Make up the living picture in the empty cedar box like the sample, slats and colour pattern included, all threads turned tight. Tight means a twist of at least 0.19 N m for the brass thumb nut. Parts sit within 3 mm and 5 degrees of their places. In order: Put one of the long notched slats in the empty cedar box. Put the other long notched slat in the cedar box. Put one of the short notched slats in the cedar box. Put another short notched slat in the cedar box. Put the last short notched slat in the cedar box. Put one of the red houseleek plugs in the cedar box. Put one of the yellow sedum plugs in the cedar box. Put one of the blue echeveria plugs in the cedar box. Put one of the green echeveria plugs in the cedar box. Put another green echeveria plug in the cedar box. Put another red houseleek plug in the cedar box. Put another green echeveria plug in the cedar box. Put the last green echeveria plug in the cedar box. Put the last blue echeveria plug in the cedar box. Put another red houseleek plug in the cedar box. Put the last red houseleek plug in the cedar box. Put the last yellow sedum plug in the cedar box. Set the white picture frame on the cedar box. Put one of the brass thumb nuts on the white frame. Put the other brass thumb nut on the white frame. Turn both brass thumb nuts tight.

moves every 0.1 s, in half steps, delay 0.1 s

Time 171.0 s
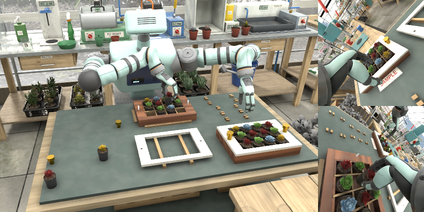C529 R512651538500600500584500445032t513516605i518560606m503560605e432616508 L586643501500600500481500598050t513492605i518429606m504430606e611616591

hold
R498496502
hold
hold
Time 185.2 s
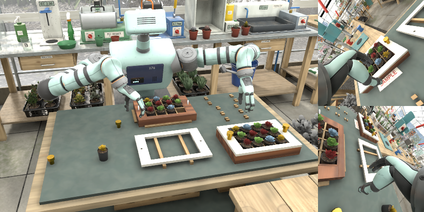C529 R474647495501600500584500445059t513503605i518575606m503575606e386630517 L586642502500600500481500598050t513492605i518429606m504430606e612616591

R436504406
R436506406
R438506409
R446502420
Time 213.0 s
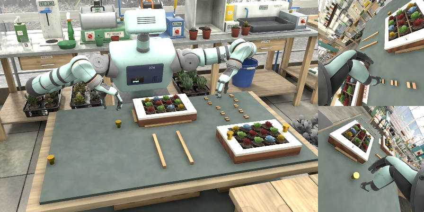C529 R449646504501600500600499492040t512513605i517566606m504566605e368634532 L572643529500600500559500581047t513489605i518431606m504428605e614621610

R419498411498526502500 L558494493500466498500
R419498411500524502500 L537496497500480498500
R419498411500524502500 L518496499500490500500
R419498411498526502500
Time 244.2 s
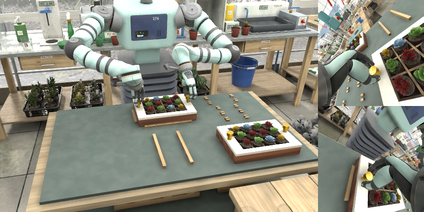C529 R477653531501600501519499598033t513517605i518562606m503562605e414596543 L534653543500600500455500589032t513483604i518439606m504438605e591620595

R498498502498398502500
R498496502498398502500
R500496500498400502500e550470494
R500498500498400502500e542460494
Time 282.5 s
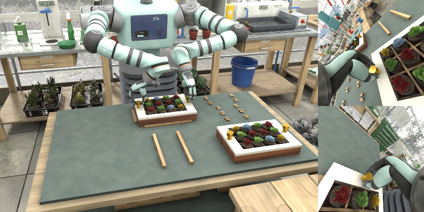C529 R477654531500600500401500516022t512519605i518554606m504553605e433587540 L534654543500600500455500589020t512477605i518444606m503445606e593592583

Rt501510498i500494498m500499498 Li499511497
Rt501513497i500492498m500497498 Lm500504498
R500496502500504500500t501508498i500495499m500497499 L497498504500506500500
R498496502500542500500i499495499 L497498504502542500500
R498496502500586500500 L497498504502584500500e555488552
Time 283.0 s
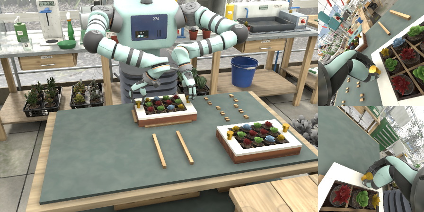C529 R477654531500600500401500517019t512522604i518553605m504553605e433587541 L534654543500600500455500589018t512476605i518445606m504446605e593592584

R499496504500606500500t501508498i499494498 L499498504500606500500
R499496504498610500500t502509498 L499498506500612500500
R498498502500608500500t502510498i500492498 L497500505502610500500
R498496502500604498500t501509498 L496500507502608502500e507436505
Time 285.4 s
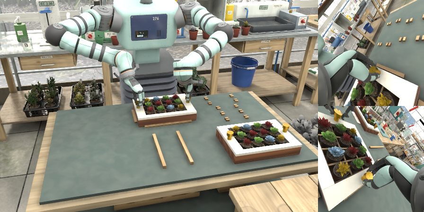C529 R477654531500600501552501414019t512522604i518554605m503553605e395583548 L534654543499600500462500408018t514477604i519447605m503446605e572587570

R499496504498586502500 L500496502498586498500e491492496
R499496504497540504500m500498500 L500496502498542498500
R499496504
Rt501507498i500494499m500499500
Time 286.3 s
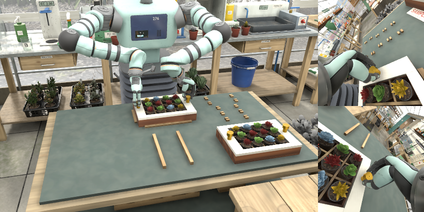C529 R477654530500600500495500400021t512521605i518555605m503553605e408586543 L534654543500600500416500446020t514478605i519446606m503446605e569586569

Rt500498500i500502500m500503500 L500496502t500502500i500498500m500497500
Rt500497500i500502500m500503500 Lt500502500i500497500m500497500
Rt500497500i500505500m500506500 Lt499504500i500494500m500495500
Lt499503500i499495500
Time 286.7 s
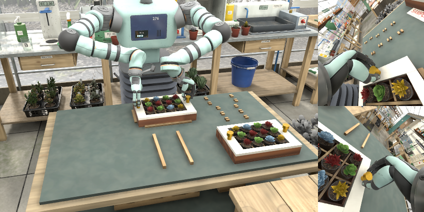C529 R477654531500600500495500400026t512519604i518557605m503557605e408586543 L534654543500600500416500446025t513480605i519443606m503443605e569586569

hold
hold
R502498502500476500500 L502498502500476500500
R501498504500432500500 L499498504500430500500
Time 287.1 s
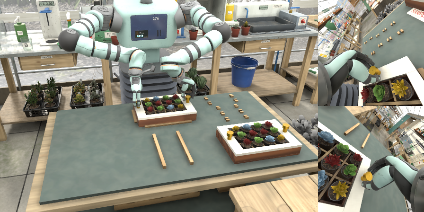C529 R477654531500600500497500400031t512517604i518561605m503561605e408586543 L534654543500600500417500444031t513482605i518439606m503439605e569586569

R501498504500400500500 L497496504498400500500
R499496504500390498500e431470531 L497496504498392500500
R499496504500390498500 L500496502500392500500
R501496504502392498500 L502498500500394502500
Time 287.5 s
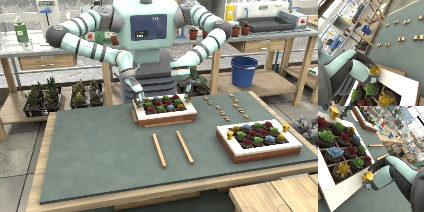C529 R477655531499600501565501424031t512517604i518561605m503561605e394584549 L533654543501600499477500403031t513483605i518439606m503439605e571584569

R502496502502404498500e517424495 L504498501500406502500
R502494500501428496500 L504498503500430502500
R500492498498446498500e539448487 L502498502500446502500
R500494498498452500500e511498494 L500498502500452500500
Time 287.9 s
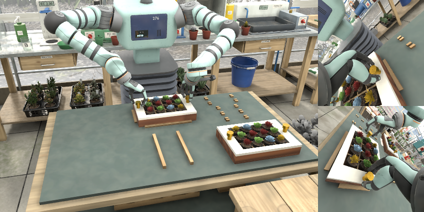C529 R477654531500600501598501478031t512517604i518561605m503561605e395569549 L533654543500600500540500408031t513483605i518439606m503439605e580585573

R500496500498450500500 L500496502500450500500
R497498504500428500500 L500496502500428500500e552514537
R499498504500402500500 L501498504500404500500
R501496504502392498500 L504498503500394502500
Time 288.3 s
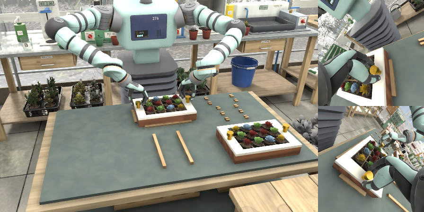C529 R476655531499600500597501526031t512517604i518561605m503561605e395576548 L533654543501600500579499439031t513483605i518439606m503439605e589586579

R503496505502390498500e569538473 L504498501498392502500e561480555
R501496504500388500500 L504498503498390500500
R500496502498392500500 L504498503498392500500
R498498502500408502500 L500496502498410502500e508434512
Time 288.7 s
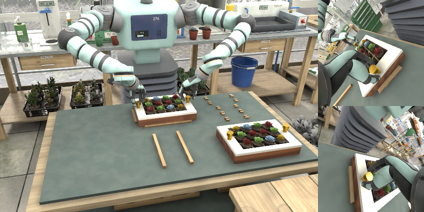C529 R477654531500600501554499584031t512517604i518561605m503561605e407585543 L534654542501600501600498507031t513483605i518439606m503439605e602582591

R498498502500428502500 L497494504500430502500e493440496
R498498500498438502500 L495496505502438502500e503486505
R498498500498432502500 L495498507500434500500e522552523
R500496502498414502500 L499498504498416498500e525590527
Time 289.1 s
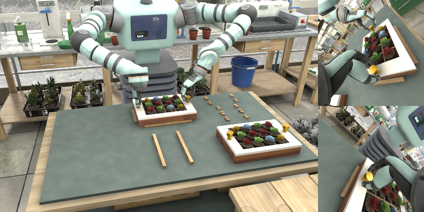C529 R476654531501600501490499600031t512517604i518561605m503561605e421587541 L534654543500600502575499566031t513483605i518439606m503439605e603572593

R502496502498400502500 L504496499498398500500
R502498502498394502500e555490499 L502494498496390501500
R498498500498392502500 L498494500496388499500
R496498499500392500500 L494496501498388498500
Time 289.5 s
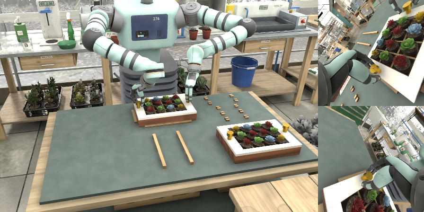C529 R477654531500600500424500565031t512517604i518561605m503561605e432585540 L535654543499600501509499600031t513483605i518439606m503439605e604588595

R496498501500406500500 L494498501498404498500
R498496502498446500500 L496496501498446498500
hold
R501498504
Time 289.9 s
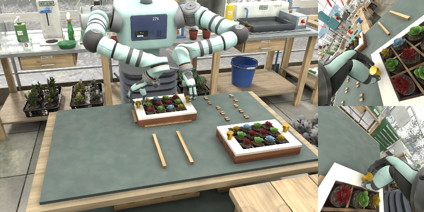C529 R477654530500600500401500515031t512517604i518561605m503561605e434586540 L534654543499600500455500589031t513483605i518439606m503439605e594593585

hold
hold
Rt500502500i500499500m500498500 Lt500498500i500503500m500501500
Rt500506500i500495500m500495500 Lt500494500i500506500m500505500
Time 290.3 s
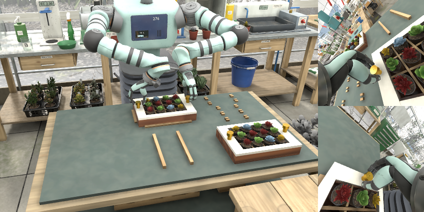C529 R477654531500600500401500516031t512517604i518561605m503561605e434586540 L534654543499600500455500589031t513483605i518439606m503439605e594593584

Rm500495500 Li500507500
Rt500505500i500495500m500495500 Lt500495500i500507500m500505500
Rt500499500i500495500m500494500 Lt500501500i500507500m500505500
Rt500499500i500495500m500494500 Lt500501500i500502499m500505500
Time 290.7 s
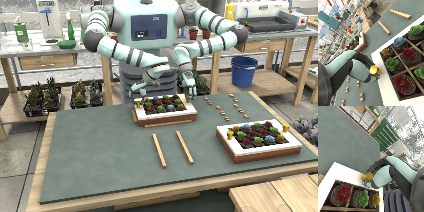C529 R477654531500600500401500516021t512522605i518556605m503555606e434586540 L534654543500600500455500589022t513479605i518445606m503445605e594593584

Rt501508498i500496499m500497499 Lm500505500
Rt502522493i499489496m500495497 Lm500505500
Rt504533486i499482492m501491495 Lt500496499i500503499m500501499
R500496502t504532486i499481492m501490495 Lt501484496i499511497m501504498
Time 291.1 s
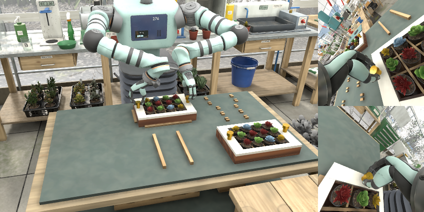C529 R477654530500600500401500516018t513523604i518554605m503554605e434586540 L534654543500600500455500589020t513480605i518445606m503449606e594593584

Rt503527489i499483493 Lt502475491i499517494m501507496
R497496504500532500500t502522492i500486495m500491497 L498498502500530500500t502475492i499517494
R497498504500574500500i500486495 L500498502500574500500t503476492i499518494m500508497e546488544
R499498504500598500500t502526490i500485494m500491496 L500498502500598500500t504477492i499517494m500507497
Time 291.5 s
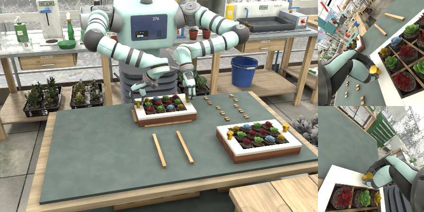C529 R477654531500600500406500533017t513524604i518553605m503553605e434586540 L534654543500600500471500596016t512477604i518446605m504450605e595593586

R497498504500604500500t503529488i498483493m501490496 L498500502500604500500t504475491i498519493m500508497
R497498504500604500500t504531486i498480492m501489495 L498502502502606500500t504472488i498521491m501508496
R497500504500602500500t504532485 L497502504502606500500t504469486i498523490m501509496
R497500504500592500500 L497502506502594502500e496434491
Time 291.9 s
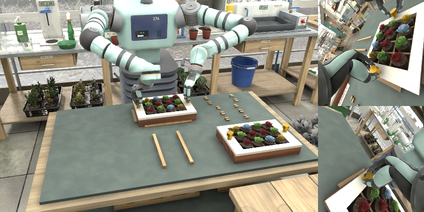C529 R477654531499600500457500590016t512524604i518553605m503553605e430585540 L534654543501600501548499588015t513476604i519446606m503450604e605586596

R497500504500578500500 L499502506502580502500
R497500504500572498500 L500502502500572500500m501511495e487484483
R499500504498580498500e436516512 L500502500500578500500e494544491
R499502504500592500500 L499502504502594500500
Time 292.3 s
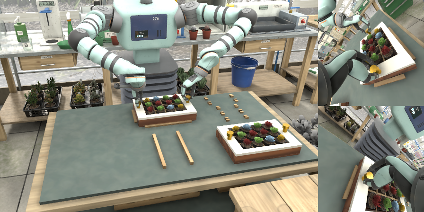C529 R477654531500600500518500598016t512524604i518553605m503553605e419585541 L534654542501600500590499544015t512475604i521446606m504450605e604576594

R500502502500600500500 L499502504502604502500t506470486i495524489m500510495
R500502502500602500500 L499502504502606502500
R500502502498604500500e432478525 L499502506502606500500
R500502502498602500500 L499502506502604498500
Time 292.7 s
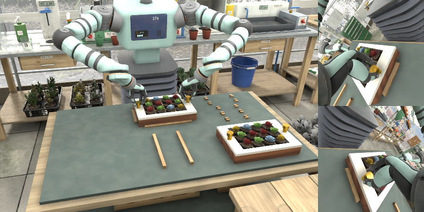C529 R477655531499600501581500558016t512525604i518553605m503553605e401586546 L533654542500600499595500469015t512476604i521447606m504450605e599588589

R500502502498588500500 L501502504502590498500
R500502502500570500500 L504502503502572500500e447500461
R500502500500558500500 L504500503500562500500
R500502502500554502500t506530486i499479491 L504500503500558498500
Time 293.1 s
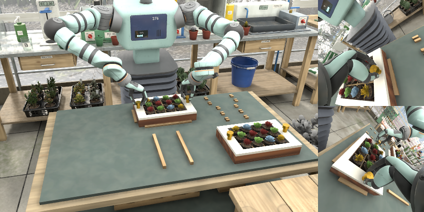C529 R477655531500600501600500504016t511525604i518554605m503554605e393576549 L533654543499600500563500423015t512476604i521447606m504450604e587590578

R501502504500558502500e491508504 L504500503500560498500
R501502504500562502500e464570515 L504502503500564498500t507470486i495524488m500509496
R500500502498566502500 L504500503500566498500
R500502502498578502500e493568505 L504500503500580498500
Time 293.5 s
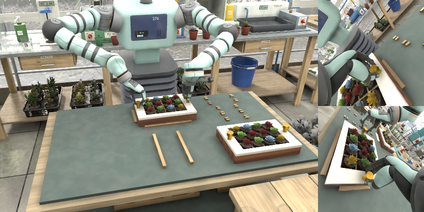C529 R477655531500600502589501455014t508526603i523551605m504554605e391577550 L533654543500600500517500401015t514475604i520446606m503451604e578589573

R502500500498594502500t510529487m500486494 L505500503498596498500e455492479
R502500500496604501500 L506500501498604498500
R502500498496604501500t513528487i492481491 L506500501500604498500t501470486i498526488m501506497
R502500498498604502500 L506500499500606500500e491500496
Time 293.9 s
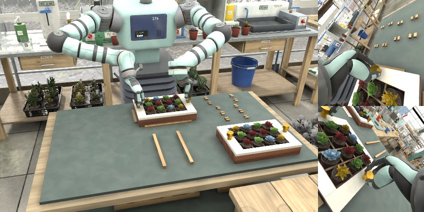C529 R477655531501600501537501407012t507527603i525551604m502553605e394590549 L533655543500600499448499415014t519476604i518446606m503454603e570588569

R500498498497602504500t514528487i491481490e590510467 L506500499500604500500t497470486m501503498e500494500
R502498498497568504500t515527487i490480489 L504500499500570498500
R501498496497526504500 L503500496500528498500t492471487m500501500
Rt517528486i495477489m502490495
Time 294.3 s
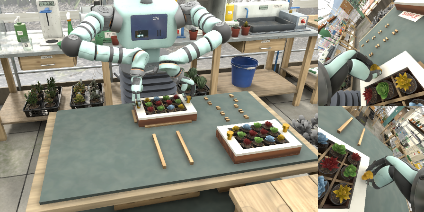C529 R477655531501600500479500402012t506528603i520554605m502551605e409593544 L533655544500600500409500459012t523475603i516445605m504456602e570587569

Rt518529486i497477490m502491496 L503498496t490472487i500525489
Rt515526489i499480492m501496498 Lt491476490i501522492
Rt505511497i497491498m500499500 Lt495490497i500510497m500501499
R508498500t497500500i497500500m499502501 L502500498t501501500i498501500m500500499
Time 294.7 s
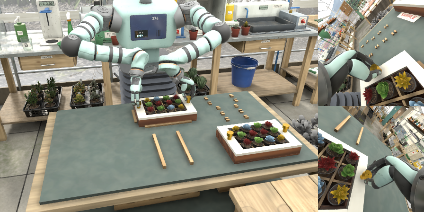C529 R476655531501600500478500402012t510526603i521554605m504547603e410593544 L533655544500600500409500459012t522474603i521444606m503455603e570587569

Rt498499500i499501500m499503501 Li497500500m500499500
Rt500499499i499501499m499503500 Lt501502500i499499500m500498500
Rt501498500i499502500m500503500 Lt500502500i499499499m500497500
Rt501496500i499504500m500505500 Lt499505500i499497499m500494501
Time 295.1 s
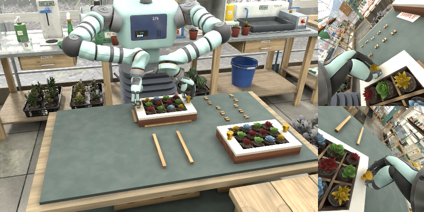C529 R477655531501600500478500402017t506524603i518556605m503551604e410593543 L533655544500600500408500460016t524476603i517441606m503454603e570587569

Rt504492501i500508500m500511501 Lt494508501i499494499m501484502
Rt506491501i500505500 Lt492506501m501482502
Rt505496501i500501500m501506501 Lt492503501i501499500m501486501
R502496502500498500500 Lt495501500i501502500m500497501
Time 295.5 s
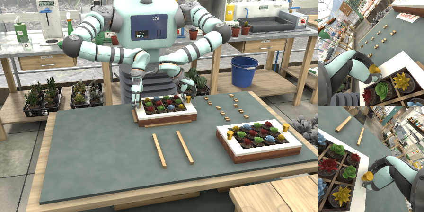C529 R477655530500600500478500402033t511516604i518563605m503561605e410593543 L534655543500600500408500460033t518483604i516436605m503438605e570587569

R499496504500474500500i500499500 L499496504500474500500t497500500
R499496504500444500500 L499496504500442500500t498500500m500503500
R499496504500428500500 L500494502498428500500
R499494504500424500500 L500494502500426500500
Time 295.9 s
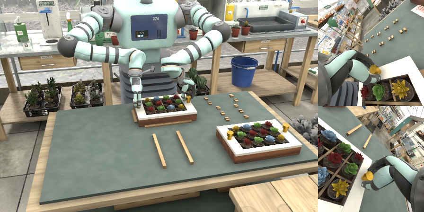C529 R477655531500600500506500400033t512516605i518561605m504562605e405594545 L533655543500600500423500436033t514483604i517438605m503437605e569586569

R500494502500422498500 L500494502500424500500
R502496502500424498500e449472522 L500494500500426500500
R502494502498450498500 L502496500500450500500
R502496502500480500500
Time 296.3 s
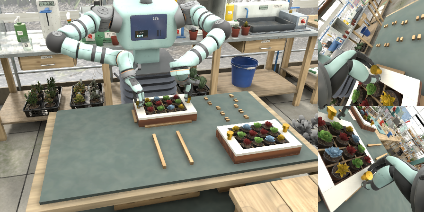C529 R477654531500600500557500418033t513516605i518561605m504562605e392590550 L533654543500600500468500405033t513483604i517438605m504438605e570584569

R500498502500496500500
hold
hold
hold
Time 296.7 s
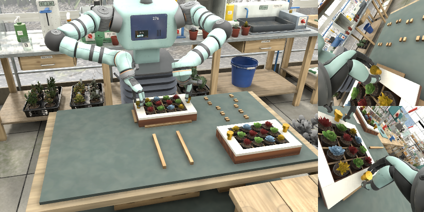C529 R477654531500600500561500421033t513516605i518561605m504562605e391589551 L533654543500600500471500404033t513483604i517438605m504438605e570584569

hold
R504496503
R505498505 L503498505
hold
hold
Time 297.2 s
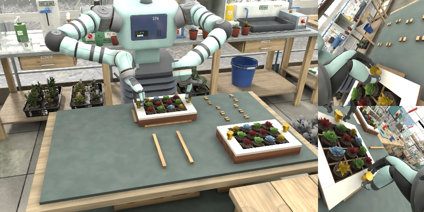C529 R477654531500600500561500420033t513516605i518561605m504562605e391589551 L534654543500600500471500404033t513483604i517438605m504438605e571584569

hold
R500496502t500505500i500495500m500496500 Lt500496500i500504500m500504500
Rm500495500 Lt500495500i500505500
Rt500505500i500495500m500495500 Li500505500m500505500
Rt500505500i500494500m500495500 Lt499498500i500505500m500505500
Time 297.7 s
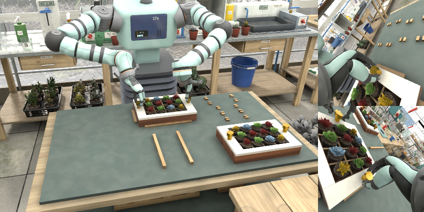C529 R477654531500600500561500420025t513520605i518557605m504558605e391589551 L534654543500600500471500404026t513480605i517442605m504441605e571584569

Rt500504500i500494500m500495500 L502496502t499501500i500505500m500505500
Rt500499500i500500499m500495500 Li500505500m500505500
Rt501509498i499493498m500497499 Li500501500m500505500
Rt502522492i499485495m500494497 Lm500505500
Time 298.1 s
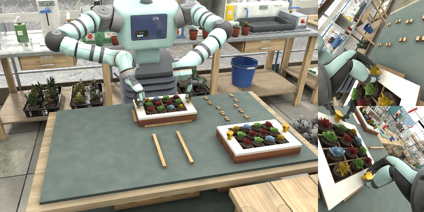C529 R477654531500600500561500420021t513522605i518556606m504555606e391589551 L534654543500600500471500404022t512481605i517446606m504447605e571584569

Rt504532485i499478491m500490495 Lm500505500
Rt503527489i499481493m500491496 Lt500495499i500504499m500501499
Rt503528488i498479492m501490496 Lt501486497i500510497m500503498
Rt502530486i497477490m501489495 Lt502479494i500514495m500505497
R502498502500512500500 L502498502500512500500t502476492i499516494m500508496
